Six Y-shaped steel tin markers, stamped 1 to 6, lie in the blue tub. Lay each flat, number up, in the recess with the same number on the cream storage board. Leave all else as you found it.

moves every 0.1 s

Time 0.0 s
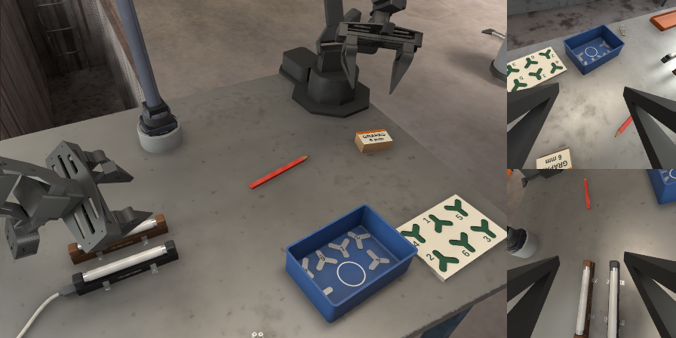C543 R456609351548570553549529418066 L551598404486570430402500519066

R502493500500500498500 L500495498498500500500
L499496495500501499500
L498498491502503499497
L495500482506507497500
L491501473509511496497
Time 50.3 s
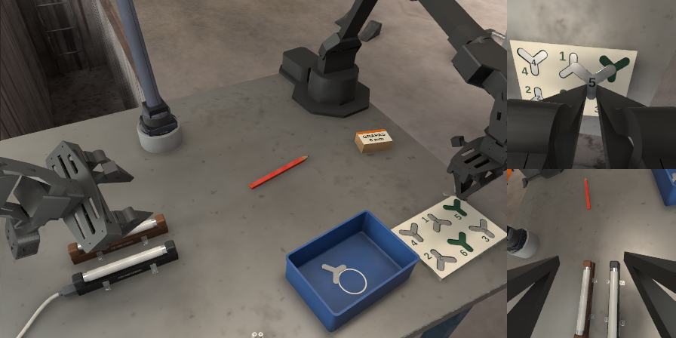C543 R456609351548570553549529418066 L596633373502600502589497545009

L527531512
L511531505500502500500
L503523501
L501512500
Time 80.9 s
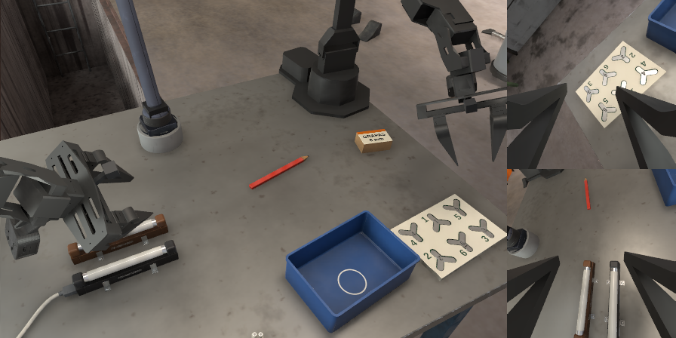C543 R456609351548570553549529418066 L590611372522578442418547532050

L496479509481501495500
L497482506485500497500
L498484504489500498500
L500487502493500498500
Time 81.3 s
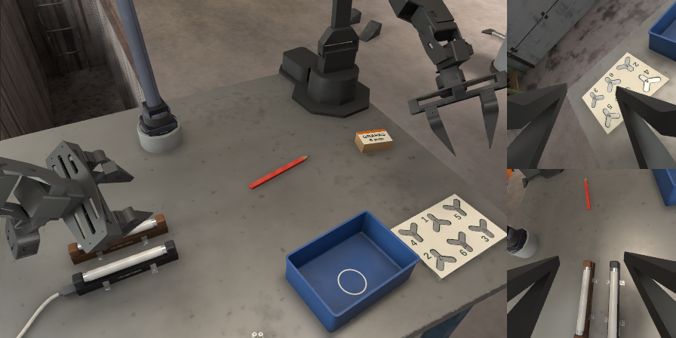C543 R456609351548570553549529418066 L588608374524568431419554525050

hold
L501489501
hold
hold
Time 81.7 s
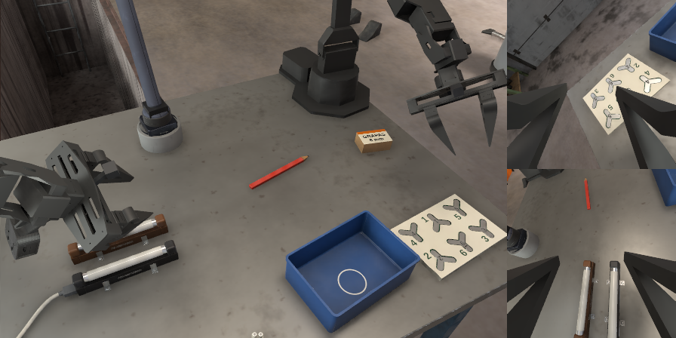C543 R456609351548570553549529418066 L588608374525567430420555524050

hold
hold
hold
hold
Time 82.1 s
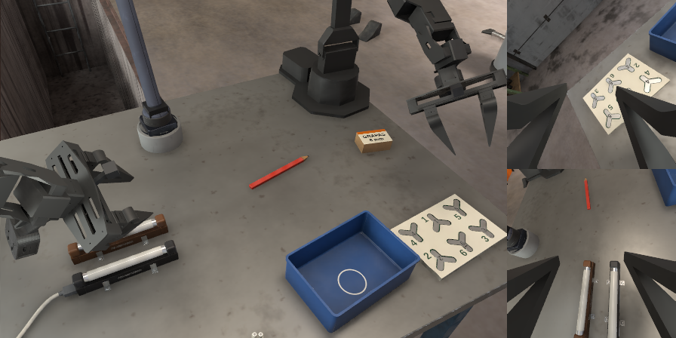C543 R456609351548570553549529418066 L588608374525567430420555524050

hold
hold
hold
hold
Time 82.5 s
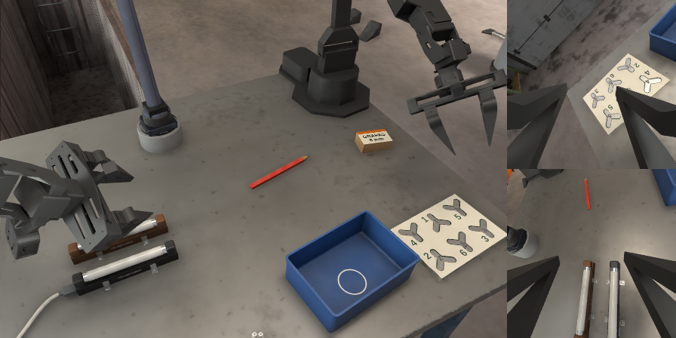C543 R456609351548570553549529418066 L588608374525567430420555524050

done
